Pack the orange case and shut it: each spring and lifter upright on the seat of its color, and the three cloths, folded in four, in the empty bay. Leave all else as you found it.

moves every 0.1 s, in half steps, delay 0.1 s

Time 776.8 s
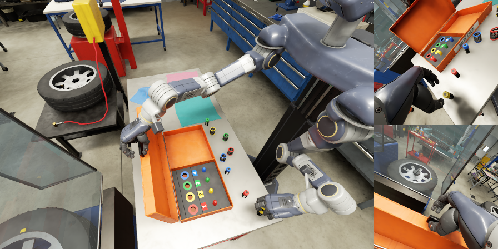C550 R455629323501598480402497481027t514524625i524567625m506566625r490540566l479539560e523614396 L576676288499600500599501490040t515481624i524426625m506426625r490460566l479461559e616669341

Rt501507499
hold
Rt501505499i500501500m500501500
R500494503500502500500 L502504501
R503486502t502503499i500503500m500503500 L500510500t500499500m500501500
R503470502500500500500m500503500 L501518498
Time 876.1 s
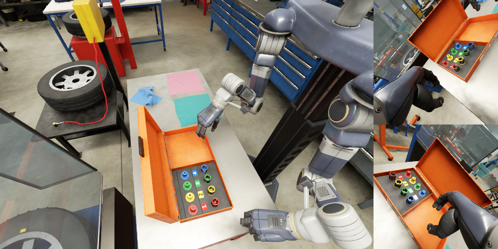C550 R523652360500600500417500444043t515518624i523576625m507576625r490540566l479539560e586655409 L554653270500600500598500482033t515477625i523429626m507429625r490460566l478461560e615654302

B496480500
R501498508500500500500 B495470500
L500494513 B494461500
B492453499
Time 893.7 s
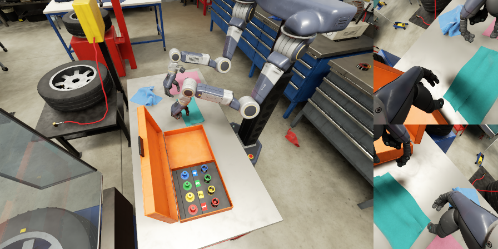C550 R480680464533594509421533448039t515520624i524574625m507574625r490540566l478539560e556644485 L494680414533594508594467492040t515480624i524426625m506426625r490460566l479461559e575645393

L502500501
hold
R503500502500502503500 L503500502i500501500m500501500
R512504504499506507500 L513502505498496506500
R525508507499510512500i500499500 L527508508496490512500t501498500
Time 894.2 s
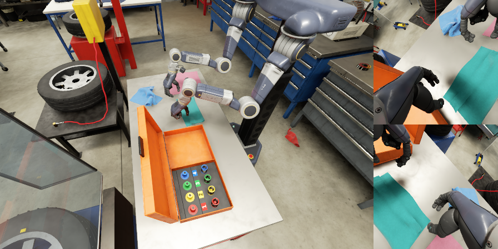C550 R481681465532594508420532449039t515520624i524574625m507574625r490540566l478539560e557644485 L494680414533594508594468492039t515480624i524426625m506426625r490460566l479461559e575645393

R540514511498516516500e563532526 L540514511492484517500t500499500i500501500m500501500
R547518511498520522500m500499500 L549516513492480519500
R550518514499520524500 L552518515491478521500t500495499i500503499m500503499r500500499
R549518515497520523500t500501500 L552520515490478523500t500498500i500502500m500502500r501500500
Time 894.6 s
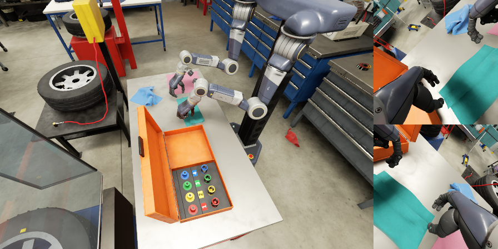C550 R488684466520598504411520459039t515520624i524573625m507574625r490540566l478539560e570651492 L502684416519598507598480506037t515479624i524427625m506427625r490460566l479461559e588652398

R545520515497522523500 L549520515490480523500t501494499i500503500m500503500r500500499
R544522512497520523500 L546520516490480520500t500501500i500501500m500501500r500500501
R541526509498514516500 L541524512492484514500t500496500i500502500m500502500r500500499
R534530509498510509500 L535530510495492509500t500502500i500499500m500499500r500500501
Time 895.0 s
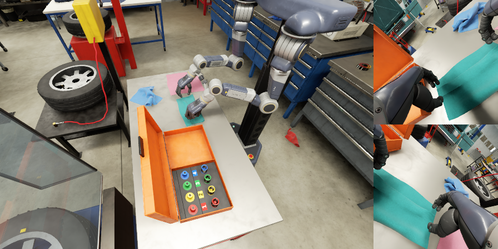C550 R498689469503600501404503472038t515521624i524573625m506573625r490540566l478539560e584657514 L512688419503600502597497522031t515476624i524430625m506430625r490460566l479461559e609657413

R523532506499506504500 L526532505498496506500i500499500m500499500
R518530504 L518530504t500503500
R510518503 L509518502
hold
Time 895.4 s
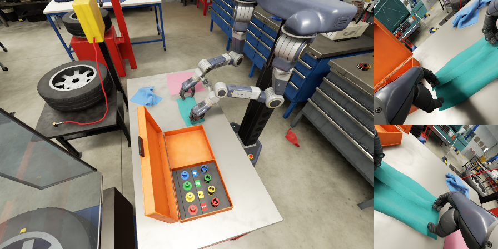C550 R502695470500600500403500476037t515521624i524573625m506573625r490540566l478539560e587657526 L516695421499600500597501525033t515477624i524429625m506429625r490460566l479461559e619656422

hold
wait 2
R501500498 L502500501
L502502501
R502500501 L503504500
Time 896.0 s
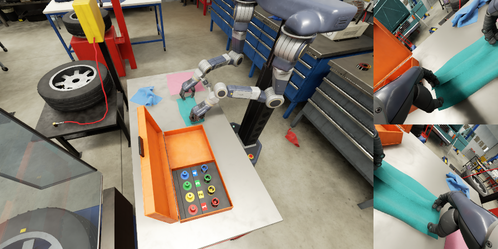C550 R502696470500600500403500476037t515521624i524573625m506573625r490540566l478539560e587657527 L516695421499600500597500525033t515477624i524429625m506429625r490460566l479461559e620656422

R502502501
hold
L502500501
L500502500
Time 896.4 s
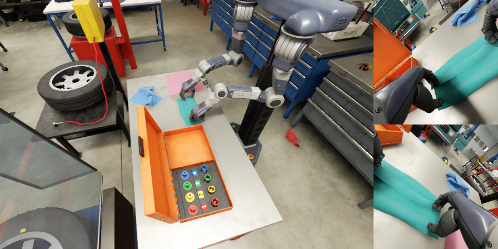C550 R502696470500600500403500476037t515521624i524573625m506573625r490540566l478539560e587657527 L516696420499600500597500525033t515477624i524429625m506429625r490460566l479461559e620656423

R503500500 L500504500
R503502500
R502504501t500498500i500502500m500502500 L503502500t500502500i500498500m500498500
R499504502 L500500500
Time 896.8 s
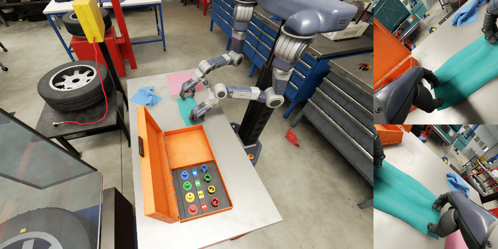C550 R502696470500600500403500476038t515521624i524573625m506573625r490540566l478539560e587657527 L516697420499600500597500525033t515477624i524429625m506429625r490460566l479461559e620656422

R496502499t500496500i500504500m500504500 L496500499t500505500i500496500m500496500
L496500499
R496500499t500495500i500504500m500505500 L496500499t500505500i500495500m500495500
R496502499m500503500 L496500499
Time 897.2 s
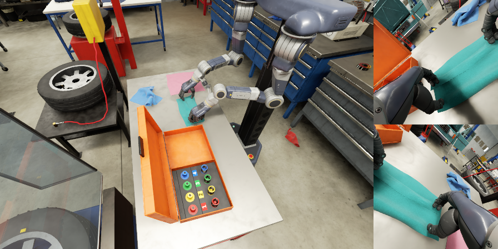C550 R501697470500600500403500476045t515517624i524577625m507577625r490540566l478539560e587657526 L515697420499600500597500525041t515482624i524425625m506425625r490460566l479461559e619656422

R497502498t500495500i500504500m500505500 L496500499t500505500i500495500m500495500
R496502499m500503500 L497502500
R497504500t501495500i500505500m500504500 L497500500t500505500i500495500m500495500
R497504500m500503500 L496500499
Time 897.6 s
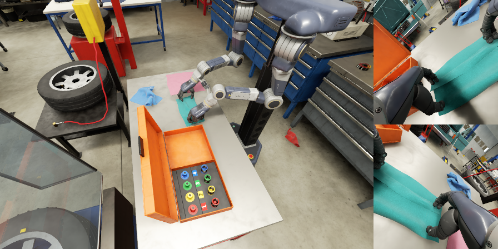C550 R500698469500600500403500476054t514512624i524581625m507582625r490540566l478539560e587657524 L514698420500600500597500525051t515486624i524420625m506420625r490460566l479461559e618656421

R497504500t500495500i500505500m500506500 L497500498t500505500i500495500m500495500
R496504499m500507501 L496500499
R496502499t500495500i500504500m500509501 L496500499t500505500i500495500m500495500
R496502499i500503500m499508501 L496502499
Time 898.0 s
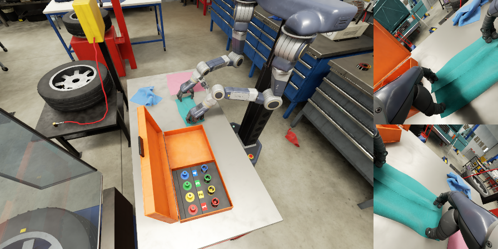C550 R499698469499600500403499476063t515507624i524586625m507585625r490540566l478539560e587657523 L513698420499600500597501525061t515491624i524415625m506415625r490460566l479461559e616657419

R497502500t500495500i500504500m499510500 L496502499t500505500i500495500m500495500
R497504500t500497500i500503500 L496502499
R497504500t500495500i500505500m500509500 L496502499t500505500i500495500m500495500
R497502500t500497500 L496502499t500505500
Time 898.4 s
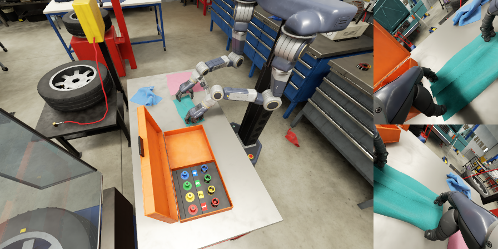C550 R498698469499600500403499476075t515503625i524591625m506594625r490540566l478539560e586657522 L512698419499600500597500525071t515496624i524410625m506409625r490460566l479461559e615657418

R496502499t500495500i500505500m500508500 L496502499t500507500i500495500m500495500
R496504499t500497500i500503500 Lt500506500
R497504500t500496500i500504500m500506500 L498502499t500508500i500495500m500495500
R497502500 L496502499t500507500i500497500
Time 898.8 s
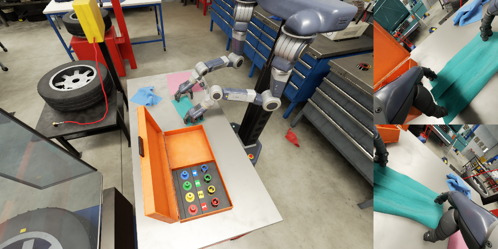C550 R497698469499600500403499476086t515498624i524596625m506601625r490540566l478539560e586657520 L510698419500600500597500525082t515502624i524404625m506405625r490460566l479461559e614657417

R497502500i500502500 Lm500496500
Ri500501500m500501501 L500502500m500499500
Rm500500501
Rm500499501 Lt499500499
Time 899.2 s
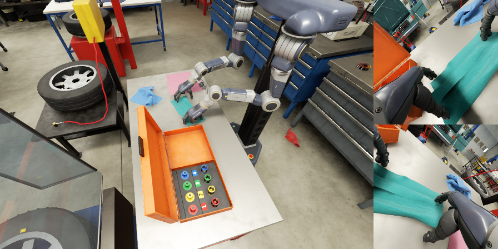C550 R496698468499600500403499476090t515496624i524599625m507603625r490540566l478539560e586657519 L510698419500600500597500525091t516508624i524402625m507401625r490460566l479461559e613657416

Rm500498501 Lt498499499
Ri500499500m499497500 Lt498498499
Rm499497500 L501500498500500500500
Rm499496500 L501500498t498498500
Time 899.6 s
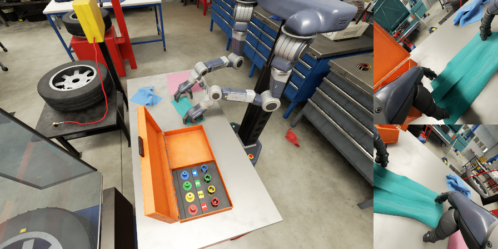C550 R496698468499600500403499476089t515495624i524598625m507602625r490540566l478539560e586657519 L510699419500600501597500525090t516507623i524402625m507401625r490460566l479461559e613657416

Lt498498500
Rm499496501 Lt499498501
R503500502t500502500i500499500m500498500 L503496500t499496501i500502500m500502500
R503492502501498498500t500509502i500496501m500495501r500500499l500500498 L502490501
R503484502t500501500i500499500m500499500r500500501l501500500 L503482502500498500500t500493501i500503500m500503500r500500499
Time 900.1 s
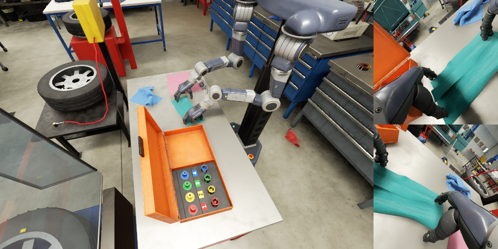C550 R496698469499600500403499476086t515497625i524597625m506599625r490540566l478539560e586657519 L510698419500600500597500525086t514504624i524403625m506402625r490460566l479461559e613657416

R502476501498496499500t500509501i500495501m500495500r500500499l500500499 L505472504500496500500t501483501i500508501m500508500r500500497l500500498
R503474502498494499500t500498499i500499500m500497500r500500501l500500501 L508472503499496502500t501499500i500501500m500501500r500500499l500501500
R503478502501494498500t500501499i500497499m500495500 L509478505499496502500t501493500i500505500m500505500r500500499l500500499
R503484502501496498500t500499499i500499499m500495500 L513486505498494499500t500502499i500501499m500503500r500500502l500500501
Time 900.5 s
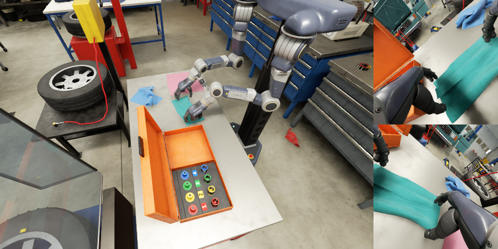C550 R496693469500600500404500472077t515502625i524594626m506594625r490540566l478539559e586657519 L511693419500600500596500527072t515494625i524408626m506407625r490460565l479461559e613657416

R503490502500496500500t500502500i500498500m500495500 L513490505498494499500i500504500
R503494502500494500500t500504500i500495500m500495500 L511494506500494500500t500495500i500504500m500505500r500499500
R503496502500494500500t500504500m500496500 L512496507500494500500t500499500i500504500m500503500r500499500
R505496504500494500500m500495500 L513496505500494500500t500496500i500505500m500505500
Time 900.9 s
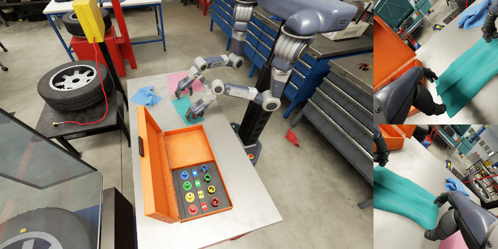C550 R496691469501600500405501468070t515504625i524589626m506588625r490540566l478539560e586657518 L513691420500600500595500532065t515492625i524412625m506412625r490460566l479461559e614657417

R505498504500494500500t500503500i500495500m500496500 L515496507500494500500i500502500m500502500
R505498504500494500500t500503500i500495500m500495500 L516498505500494500500t500490499i500505500m500505499r500500498l500500499
R503498505500494500500t500504500i500495500m500496500 L516498505500494500500t500496500m500505500r500501500l500500501
R505498504500494500500t500509500i500495500m500495500 L516498505500494500500t500494500i500505500l500500499
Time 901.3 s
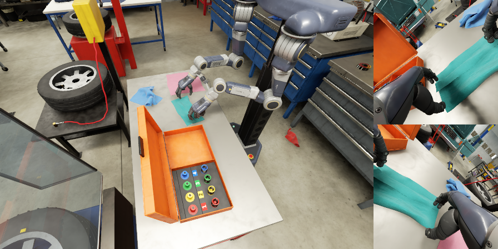C550 R497691470501600500407501464061t515507625i524584625m506583625r490540566l478539560e586657519 L516691422500600500593500536054t515486624i524417625m506417625r490459565l479461559e616657419

R503498502499496502500t500504500i500495500m500496500 L517500508500494500500t500499500r500500501l500500501
R503500502499496502500t500509500i500495500m500495500 L515500507500494500500t500497500i500505500m500504500
R503500502500494500500t500504500i500495500m500496500 L513500505500494500500t500497500i500505500m500505500
R503500502500494500500i500495500m500495500 L512500504500494500500t500496500i500505500
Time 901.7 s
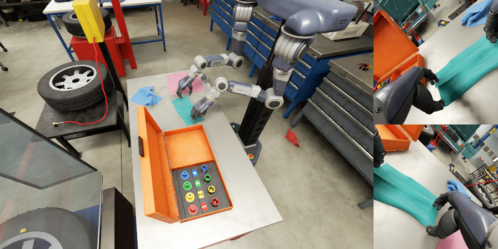C550 R497691471500600500408500461047t515515625i524578625m506577626r490540566l478539560e586657520 L519691423500600500591500541046t515483624i524422625m506421625r490460566l478461560e619656421

R503502502500494500500t500504500i500495500m500496500 L512502504500494500500t500496500i500505500m500504500
R503508502t500504500i500495500m500495500 L512508504t500496500i500505500m500504500
R505518504500498500500t500505500 L513518505500498500500t500496500i500504500m500504500
R505522504t500505500i500497500m500497500 L512524504i500503500m500504500
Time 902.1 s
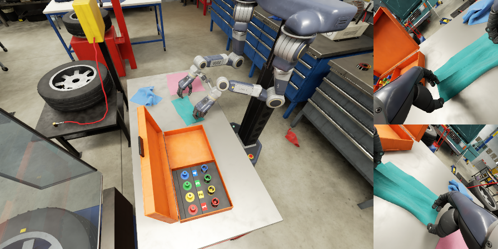C550 R498692471500600500410500457037t515520625i524572625m506572626r490540566l478539560e586657521 L521692424500600500590500544036t515479624i524428625m506427625r490460566l478461560e621656422

R505520504t500506499i500497500m500497499r500500499l501500499 L509520502t500494499i500503500l501500499
R502512501t501514497i499493499m500493498r500500497l501500497 L504512501t500499500i500501500m500502500l501500500
Rt500501500i500499500m501500500r500500499l501500500 Lt500493498i500504499m500503499r500500499l500500499
Ri500501500m500502501r500500501l500500501 Lt500501500i500499500m500501500r500500501l500501500
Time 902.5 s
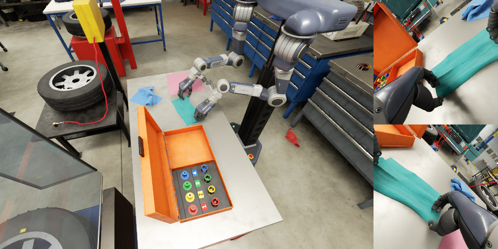C550 R498696472501600500410501457022t516530623i523566625m506566624r490540565l479539558e587657523 L523696424500600500590500544029t515475624i524431625m506430625r490460566l479461559e624655424

R503500500 Li500499500r500500501l500501500
Lm500499501r500500501l500500501
Lt500502501
R505500504 L505502504
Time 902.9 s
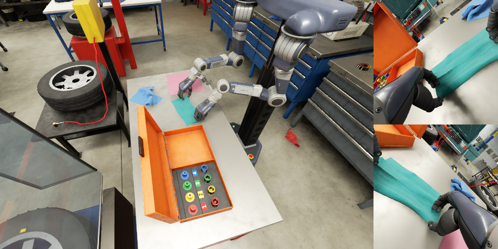C550 R498696472501600500410501457029t515525625i523569625m506570626r490540566l479539560e587657523 L523696424500600500590500544029t515475624i524431625m506431625r490460566l479461560e624655424

R511502506 L508504509
R512504504 L510504510
R508504503 L506504505
R504504501
